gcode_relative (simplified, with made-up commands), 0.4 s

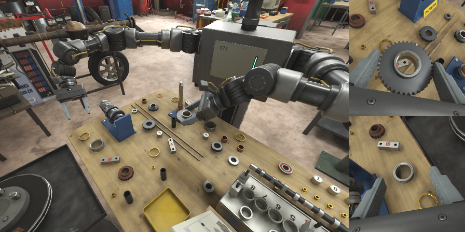R 636 -495 158, 37 66 -65, 87 -49 0, 67. L 438 -64 212, 22 -72 -66, -95 -30 0, 79. Base. Camera 853 143 618, -63 -40 -67, -54 84 0

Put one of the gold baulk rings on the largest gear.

T1 G91 G1 X10.3 Y-22.9 Z-75.1 A0.4 B0.1 C-4.6 S66.8
T2 G91 G1 X-81.0 Y-59.6 Z19.8 A0.1 B0.0 C-13.1 S67.8
